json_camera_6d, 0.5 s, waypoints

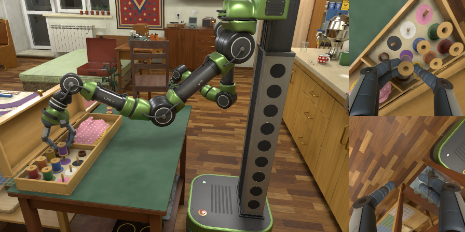R -8 -103 1807, -2 91 42, 56 36 -75, 50, tips 0 -34 146, 12 32 147, -12 33 147. L -420 105 972, -1 91 41, -82 23 -53, 24, tips 0 20 146, 12 -21 146, -12 -20 146. Base. Camera 1371, 1 -91 -42
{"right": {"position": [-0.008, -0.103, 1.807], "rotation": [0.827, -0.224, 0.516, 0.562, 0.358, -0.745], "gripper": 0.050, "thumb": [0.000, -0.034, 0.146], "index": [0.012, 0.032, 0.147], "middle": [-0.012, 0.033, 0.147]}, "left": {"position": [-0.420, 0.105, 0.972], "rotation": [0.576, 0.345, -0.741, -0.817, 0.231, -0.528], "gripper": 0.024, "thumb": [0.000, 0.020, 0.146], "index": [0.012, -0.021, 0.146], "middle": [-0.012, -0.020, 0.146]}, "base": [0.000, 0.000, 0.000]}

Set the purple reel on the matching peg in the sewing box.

{"right": {"position": [-0.008, -0.103, 1.807], "rotation": [0.827, -0.224, 0.516, 0.562, 0.358, -0.745], "gripper": 0.050, "thumb": [0.000, -0.034, 0.146], "index": [0.012, 0.033, 0.147], "middle": [-0.012, 0.033, 0.147]}, "left": {"position": [-0.421, 0.121, 0.980], "rotation": [0.576, 0.345, -0.741, -0.817, 0.231, -0.528], "gripper": 0.008, "thumb": [0.000, 0.014, 0.144], "index": [0.012, -0.013, 0.144], "middle": [-0.012, -0.016, 0.145]}, "base": [0.000, 0.000, 0.000]}
